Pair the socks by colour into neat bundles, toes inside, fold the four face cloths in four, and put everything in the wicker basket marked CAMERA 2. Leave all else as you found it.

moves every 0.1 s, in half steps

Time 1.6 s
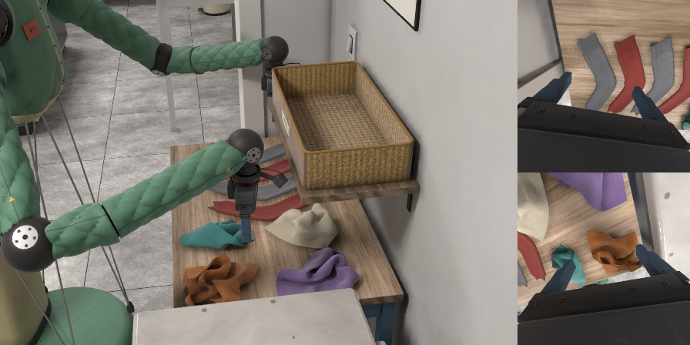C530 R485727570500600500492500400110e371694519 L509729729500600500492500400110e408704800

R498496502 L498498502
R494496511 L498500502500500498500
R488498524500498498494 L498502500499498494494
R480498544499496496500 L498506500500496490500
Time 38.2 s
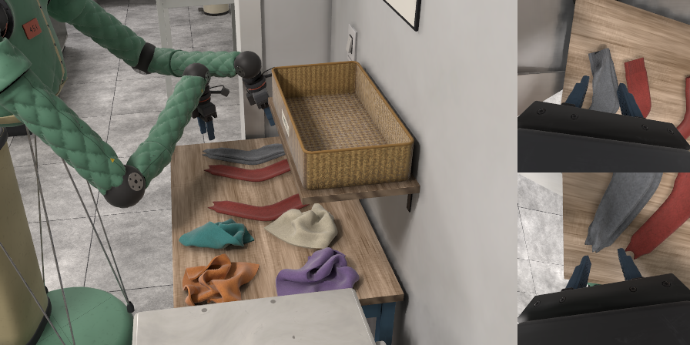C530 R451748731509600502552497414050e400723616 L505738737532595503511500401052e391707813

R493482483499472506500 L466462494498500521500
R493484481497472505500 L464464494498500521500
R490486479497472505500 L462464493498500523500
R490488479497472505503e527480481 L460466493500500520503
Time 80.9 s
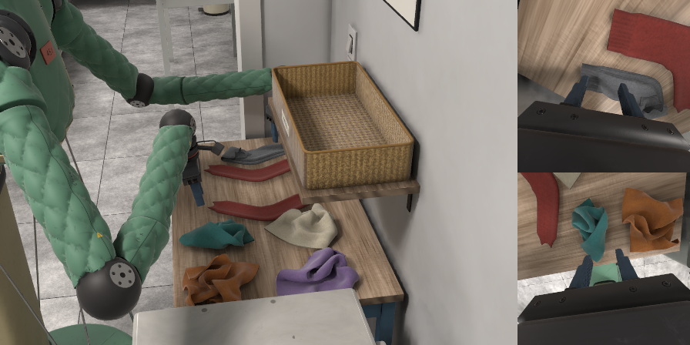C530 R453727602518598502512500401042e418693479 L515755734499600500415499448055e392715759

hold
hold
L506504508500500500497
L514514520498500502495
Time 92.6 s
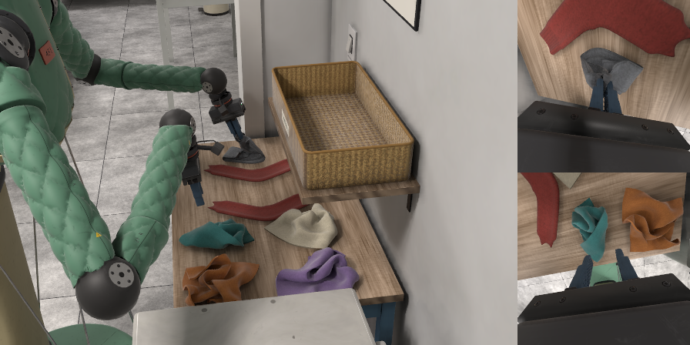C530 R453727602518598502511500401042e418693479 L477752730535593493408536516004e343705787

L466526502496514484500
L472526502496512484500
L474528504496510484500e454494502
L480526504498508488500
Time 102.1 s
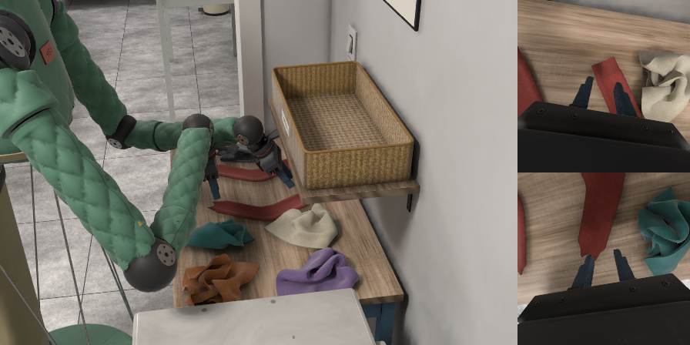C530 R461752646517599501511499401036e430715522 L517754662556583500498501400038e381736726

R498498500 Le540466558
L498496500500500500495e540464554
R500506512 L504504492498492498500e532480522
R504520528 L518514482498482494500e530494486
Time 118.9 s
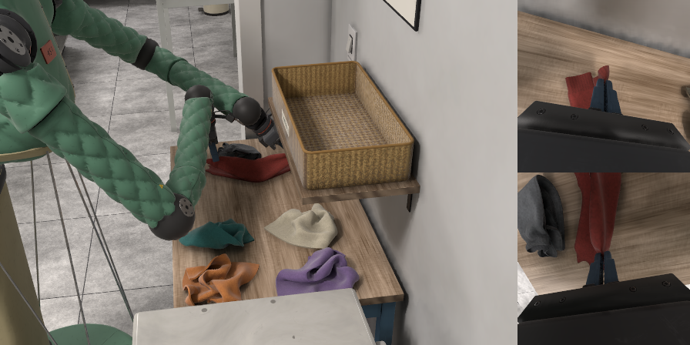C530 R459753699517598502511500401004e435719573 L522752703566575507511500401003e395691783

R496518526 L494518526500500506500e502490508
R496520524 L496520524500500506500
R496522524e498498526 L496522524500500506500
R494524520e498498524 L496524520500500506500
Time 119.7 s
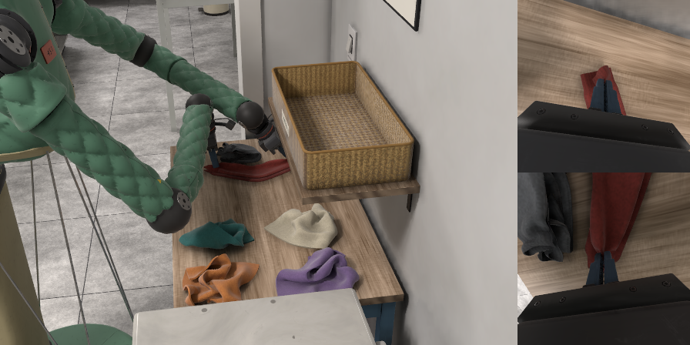C530 R458765708517598502511500401004e433721582 L521763712560580507511500401003e393689786

R498516506 L498514504
R498506502 L498508500
hold
hold
hold
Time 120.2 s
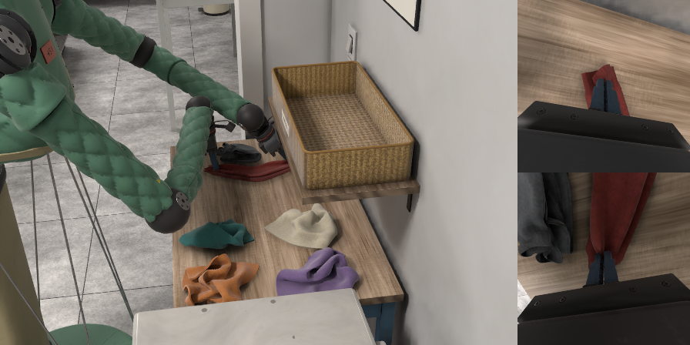C530 R458766709517598502511500401004e432721583 L521765713560580507511500401003e393690786

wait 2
R498500498500500500504 L498500500500500500510
R498502498500500500513 L498502498500500500514
R498502498 L498502498
R498500498500500500523 L498500498500500500512
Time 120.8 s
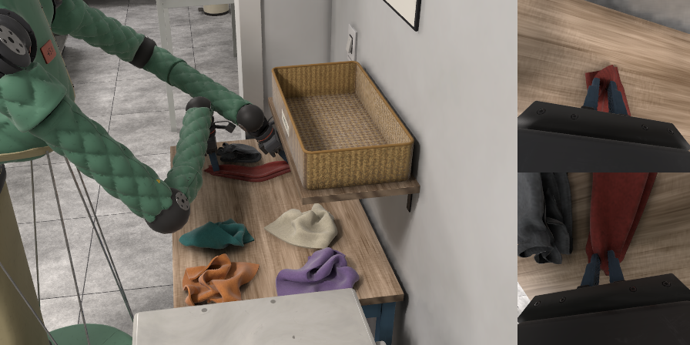C530 R458767709517598502511500401017e432721583 L521766713560580507511500401017e393690785

R498500498 L498500498
R500500498500500500510 L498500498500500500510
R500498498
R498492498502500500504 L498496498500500502505
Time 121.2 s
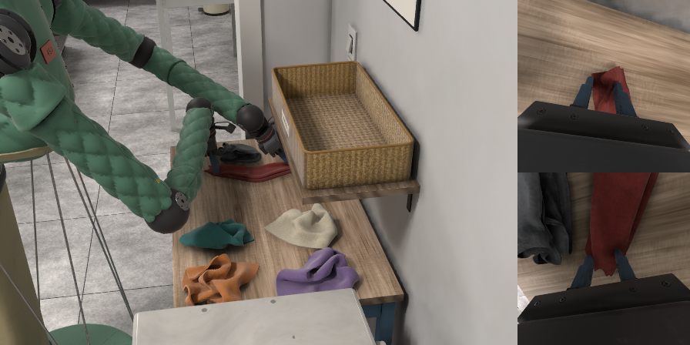C530 R458767709517599501511499401038e432721583 L521766713560580506511500401037e392690785

R496478496 L494478498
R496462492 L488460496
R494454492 L486452496
R494460492 L488456498
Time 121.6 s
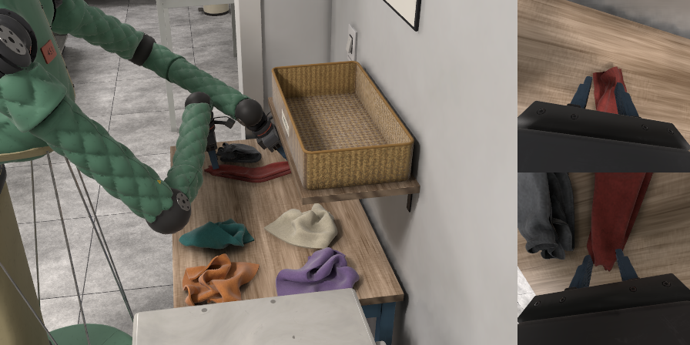C530 R457761708517598502511500401042e432721582 L519760712559580506511500401042e392688788

R496476494 L494472500
Re510492508 L498488498502502500503
hold
L498498498500500500500
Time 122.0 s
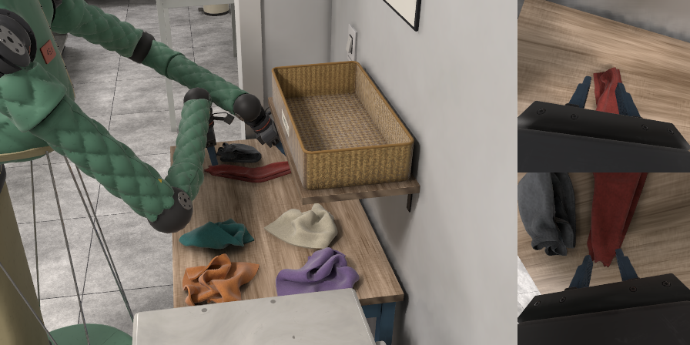C530 R457759707517598502511500401042e434720581 L519757713559580507511500401045e392687789

Le508498498
hold
hold
hold
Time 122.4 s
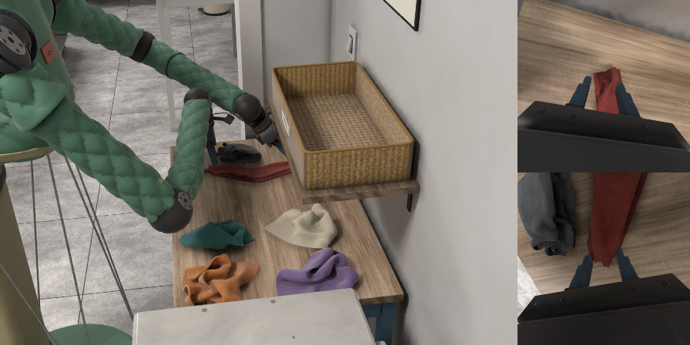C530 R457759707517598502511500401042e434720581 L518757713559580506511500401045e392686789

R496490480500494498500 L494492498500504502500
R494484460500488498500 L488486500500508504500
R492476438500480498500 L482478500502514506500
R490472426500476500500 L478474500502516510503
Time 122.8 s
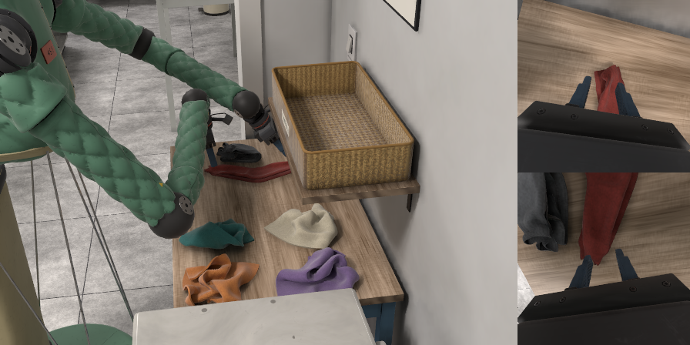C530 R456756700518598504520500402042e435720573 L516755713557582503505501400045e391683791

R490470420500472500500e524480418 L476472502500518512500
R490472420500472498500e524476416 L474472502500520512500
R490474426500472498500e520476422 L474476502500520512500
R490476430500472498500e518478426 L476478500500518512500
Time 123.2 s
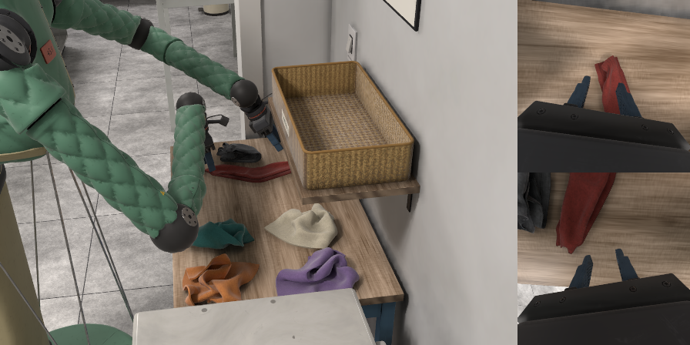C530 R454751684518598508539500408042e439716555 L511750713550586496491501400048e390676796

R492476436500472498500e518474430 L474480502502518512500
R492480442502472500500 L472484500502520512500
R492486448502474500500 L476484496502522510503
R492488454500478498500 L476488496502522508500
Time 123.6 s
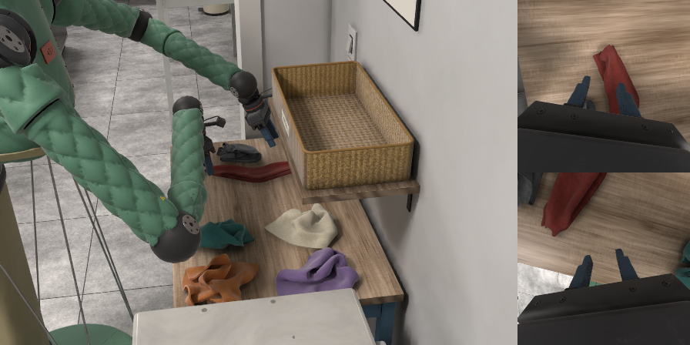C530 R453747671517598513557500418042e442711540 L506747714542590491477501403048e390670800

R494488458500482498500 L474490496504524508500
R494488460502484498500 L472490496506528508500
R494490460504484498500 L474490496506528508500
R492490462502484498500 L474490494506528508500
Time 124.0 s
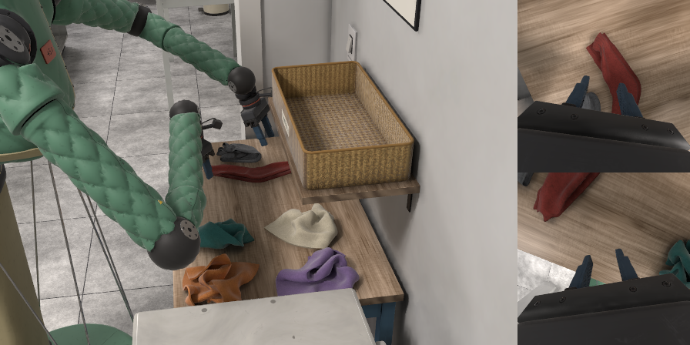C530 R452745663517597516567500426042e442707529 L501745713535593486458502409051e389666802

R494490466502484498500 L472492494506528508500
R494492466502486498500 L472492494506528506500
R494492466502484498500e504476460 L472492494506530506500
R494492470504484500500e506476462 L474492494506528508500
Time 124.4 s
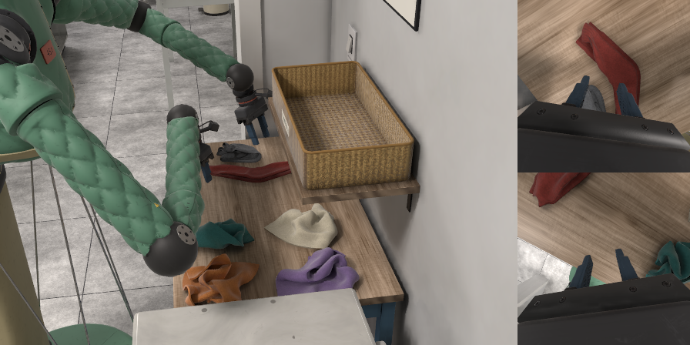C530 R451743656517597519576500435042e442703520 L495744712527595484440504420051e389663803

R496492472504484500500 L474494494506528508500e516486500
R496492472502484498500 L472494494506528508500
R494492472502484498500 L472492494506528506500
R494494474502486498500 L472494494506528506500
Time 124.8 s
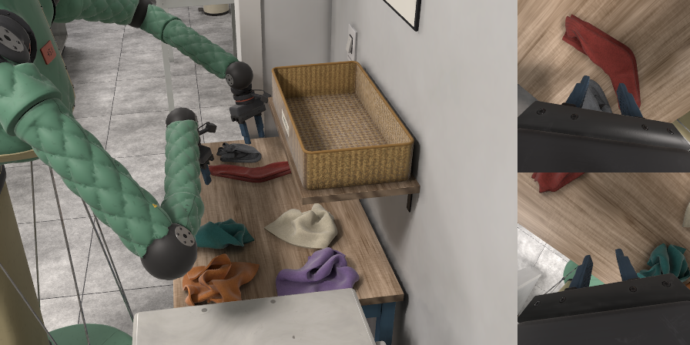C530 R450742650515596523583501444042e442699512 L490743711518597483424503435051e390660804

R494494478502486498500 L472494494508528508500
R496494482504484498500 L472494494508528508500
R498496484504484498500 L472496492506528508500
R498496484502486498500 L472496494506528506500
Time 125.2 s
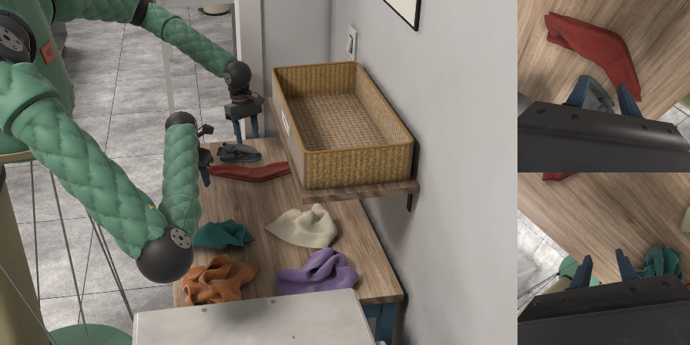C530 R449742646513595527589500454042e441695506 L484743710510598485412502452051e392658804

R496496486502486498500 L472496492506530506500
R496498488502486498500 L472498492506530504500
R496498490504488498500 L472498492506528502500
R496498490504490500500 L472498492506528500500
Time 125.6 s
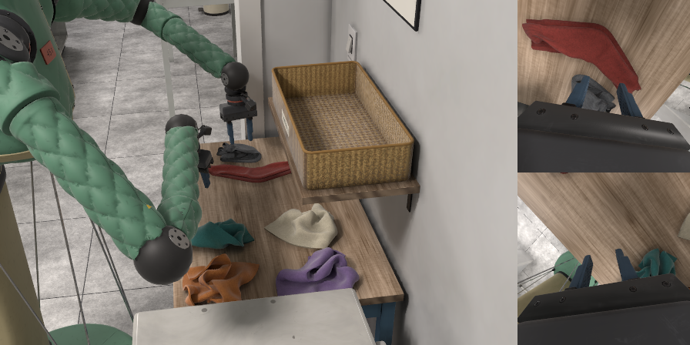C530 R449741644512595530593500462042e441693502 L479743709504599488404501472051e392657804

R496498490502490500500 L470500490506530500500
R496498490502490498500 L470502488506530500500
R496498492504490498500 L472504488506528500500
R496498492504490500500 L472506486506528500500
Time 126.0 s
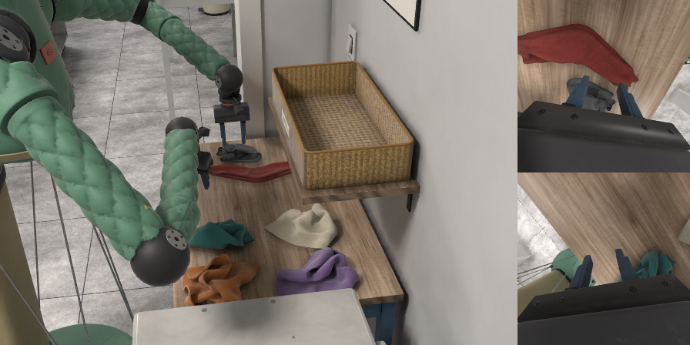C530 R449742642511594532595500470042e440691499 L473744707502600492400501494051e392657804

R496496492502490500500 L472506486506528500500e514500494
R498496492502490500500 L470506486506530500500
R498498494502490500500 L472506486506530500500
R498498494504490498500 L470510484506530500500
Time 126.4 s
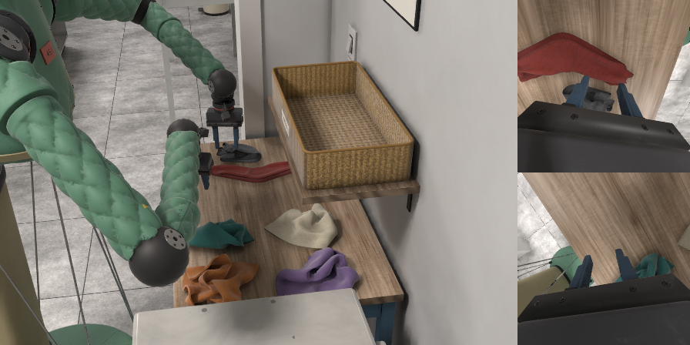C530 R448741641508594534597500477042e440689497 L467746704501600496401501516051e394657804

R498498496504490498500 L472508484506528500500
R498498496502490500500 L470510484506528500500
R498498498502492500500 L478506488504522500500
L482504490502516500500
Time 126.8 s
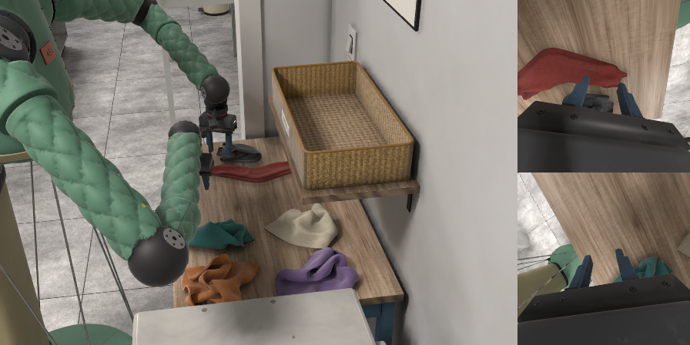C530 R448741641506593537599500484042e440688495 L462748702500600499406500535051e395658803

R498498498502498500500 L490502494502508500500
hold
hold
L498496498500500500500
L496498498
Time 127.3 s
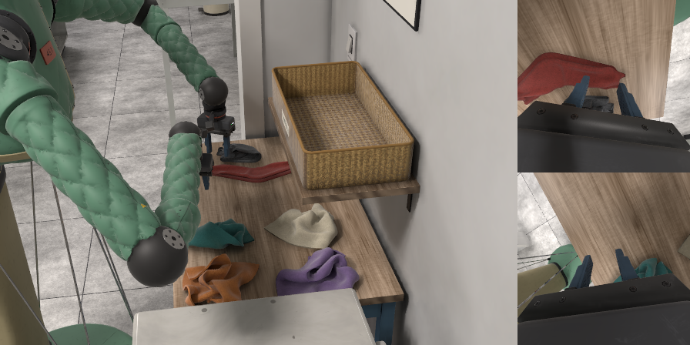C530 R448741641505593538599500485042e440687495 L461749701500600500408500539051e395658803

L492508506500500498500
L484520516
L476532524498498496500
L470540530498496494500
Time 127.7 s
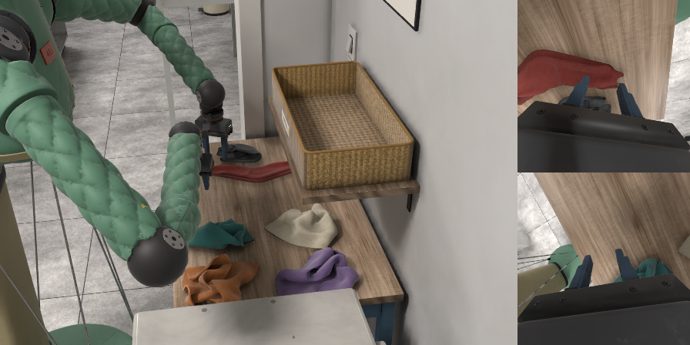C530 R448742641505593538599500485042e440687495 L458753704501600500408502538051e391659804

L472542530498496494500
L478536522498498494500
L486532514498498496500
L490526504498498496500
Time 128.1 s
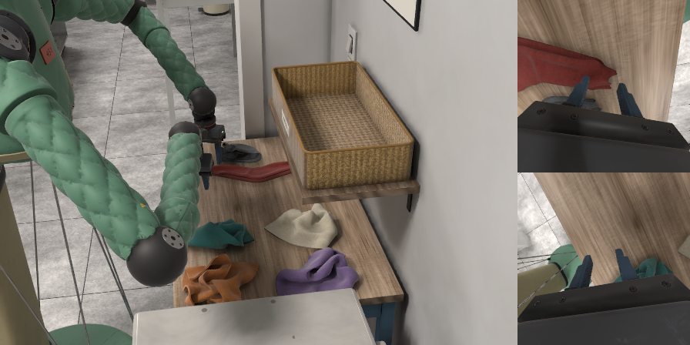C530 R448741641506593537599500485042e440687494 L453762710505600498407506536051e384660807

L496520500
L498520500
L498516498e514506492
L498512498
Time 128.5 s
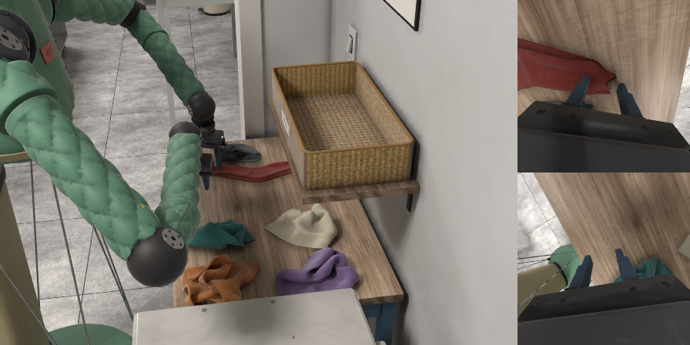C530 R448742641505593537599500485042e440687495 L453767710506600497407507535051e384661806

L500506498
L498504498
hold
hold
L498500498
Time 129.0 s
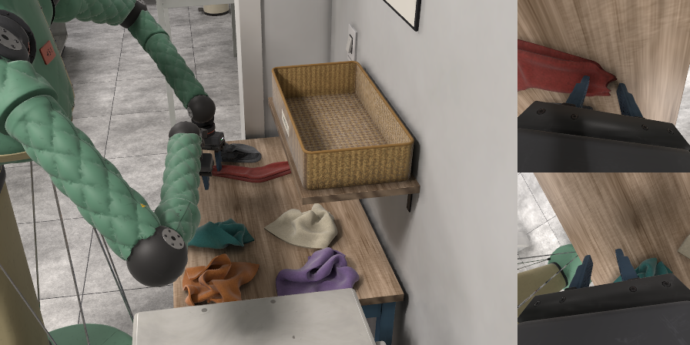C530 R448741641506593537599500485042e440687495 L453768710507600497407507535051e384661806

L498502498500500502492
L502502496500500500500
L506500494500500498484
L508500496500500496500
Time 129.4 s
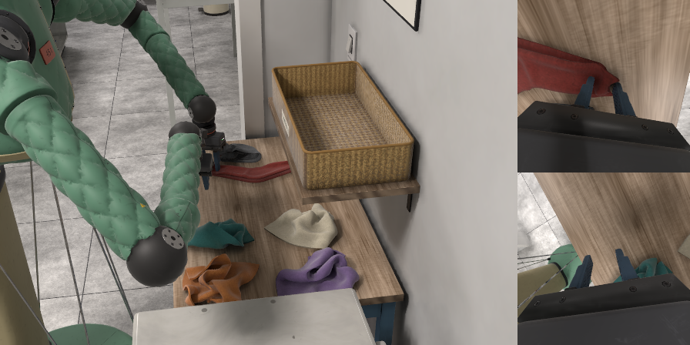C530 R448742641506593537599500485042e440687495 L454768709507600497407508536034e385662806

L508502496498500496492
L508500496498500496500
L506500496498500496493
L508502496498500496500
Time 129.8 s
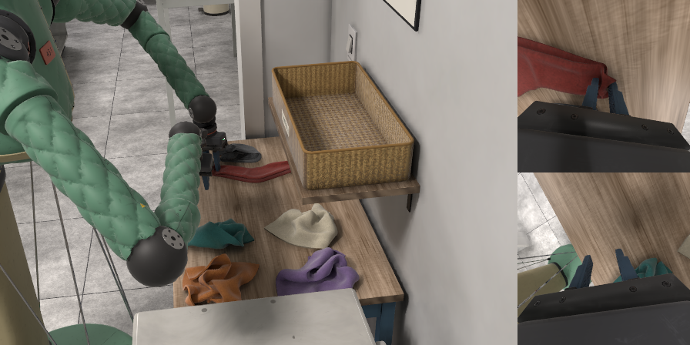C530 R448742641505593537599500485042e440687495 L456768709510599496407511536019e385662805

L506502496500498496492
L508502494
L508502494500500500495
L508504496
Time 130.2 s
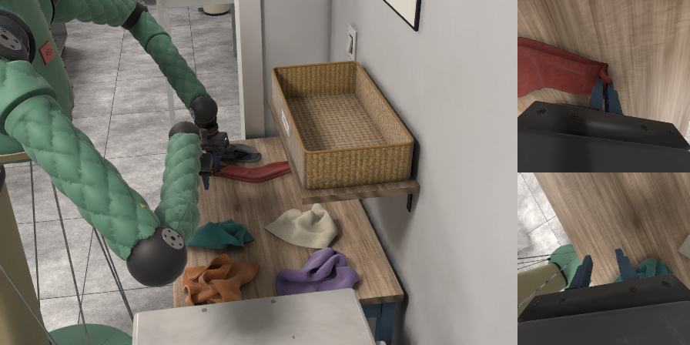C530 R448742641506593537599500485042e440687495 L458768708511599496407512535006e385662805

L504504496
hold
hold
L500502498500500500490
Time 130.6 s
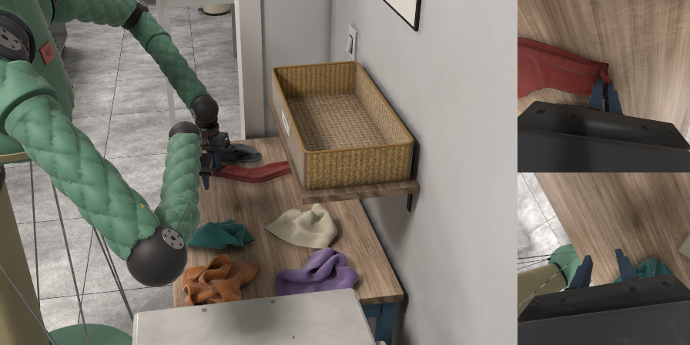C530 R448742641506593537599500485042e440687495 L458768708511599496407512535004e386663805

hold
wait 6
L500498498
L500492498
L502484498
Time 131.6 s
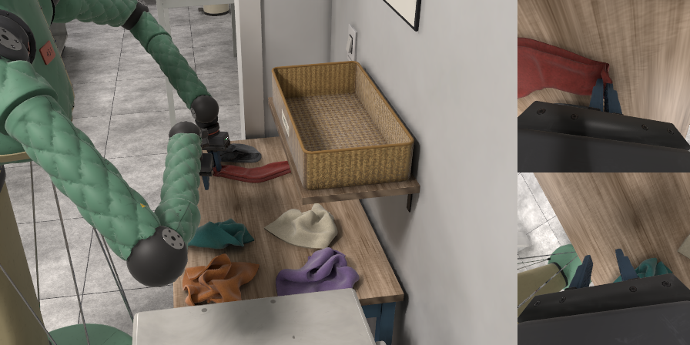C530 R448742641505593537599500485042e440687495 L458768708511599495407512535004e386662805

L502476496502500502500
L504474496502500504500
L506476496502500504500
L508480494504500508500
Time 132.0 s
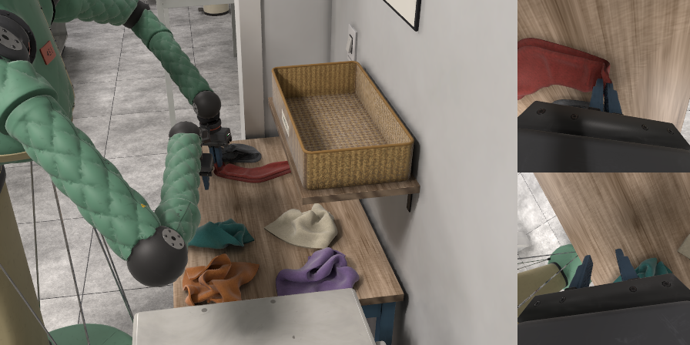C530 R448741641506593537599500485042e440687495 L460763707509600496407510535004e387661805

L510482494506500514500
R498498498 L514482492506500516500
L516482492506498514500
L514486492504500512500
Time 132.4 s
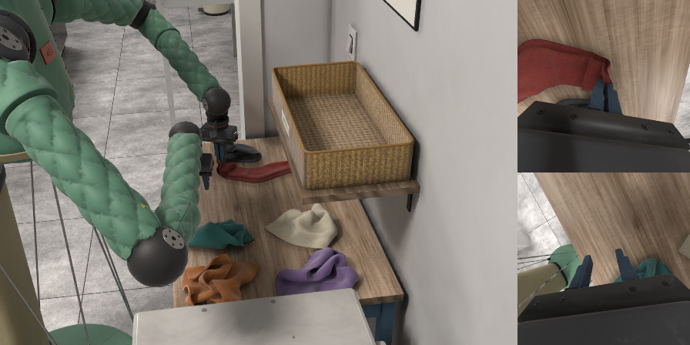C530 R448741641505593537599500485042e440687495 L463760706499600500406499535004e394661802

L510490492504500508500
L504492496502500504500
hold
hold
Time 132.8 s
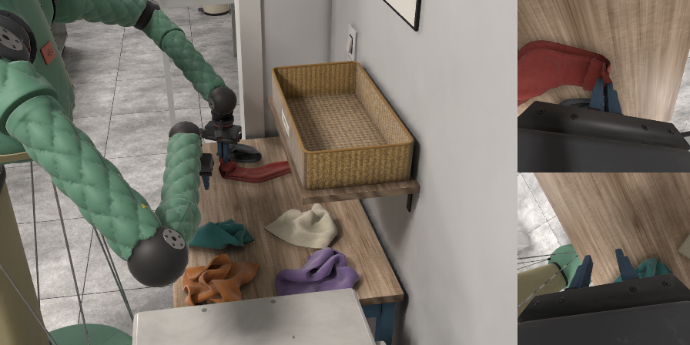C530 R448741641506593537599500485042e440687495 L464759706495600502407495535004e396661801

hold
L504492496502500506500
L510488494504500510500
L516484490506500514500
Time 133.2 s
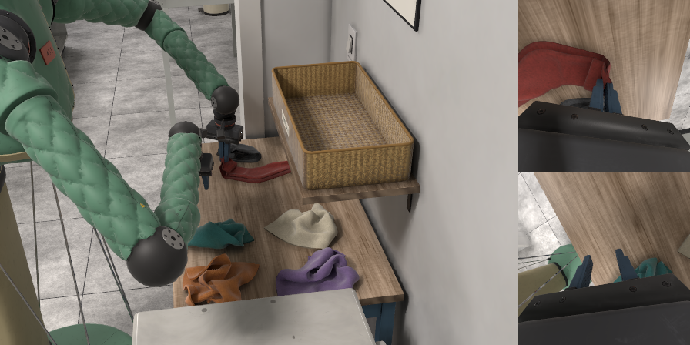C530 R448741641506593537599500485042e440687495 L465758705492600503407491535004e399661799

L520484490508500518500
L522488488510500522500
L522496490510500522500
L524500488508500522500
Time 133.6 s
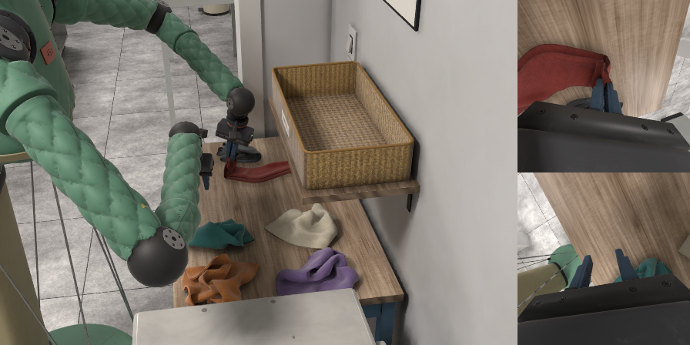C530 R448742641505593537599500485042e440687495 L470756703477597509409476534004e409663793

L524504490508500520500
L522510490508500518500
L520512490508500518500e550512454
L518516490506500516500
